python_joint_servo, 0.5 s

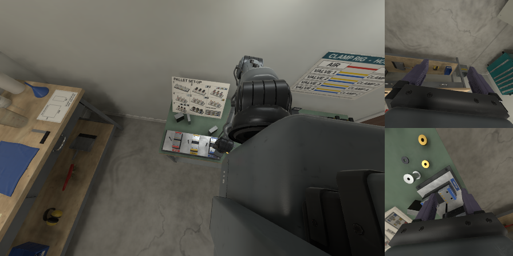R joints -16 65 -75 126 4 -61 100, 32 -241 151, 0 0 -100, 34 94 0, 59. L joints -20 -6 22 130 21 -85 -38, 337 423 304, 36 22 -91, -14 97 18, 94. Torso joints 740. Base. Head -80 69. Camera 170 -55 997, 6 -36 -93, -98 -17 0
right.servo_j([-0.280, 1.126, -1.301, 2.205, 0.068, -1.063, 1.743])
right.gripper.move(0.059)
left.servo_j([-0.346, -0.110, 0.383, 2.271, 0.365, -1.475, -0.658])
left.gripper.move(0.094)
torso.move(0.740)
base.move(0.000, 0.000, 0.000)
head.move(-1.397, 1.200)

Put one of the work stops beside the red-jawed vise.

right.servo_j([-0.389, 1.243, -1.433, 2.016, 0.344, -0.729, 1.522])
right.gripper.move(0.043)
left.servo_j([-0.346, -0.110, 0.384, 2.271, 0.365, -1.475, -0.659])
